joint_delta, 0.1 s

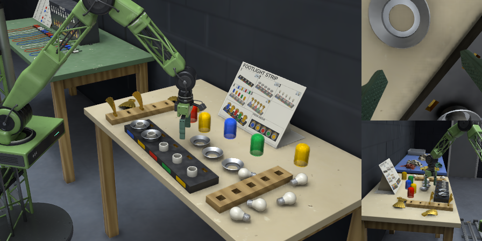R joints -9 36 104 0 40 8, 823 115 71, 0 0 -100, 2 -100 0, 104. Torso joints 547. Base. Camera 1202 -1546 959, -21 87 -44, 97 23 0

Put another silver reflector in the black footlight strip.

R496535434501526495500 B500500500
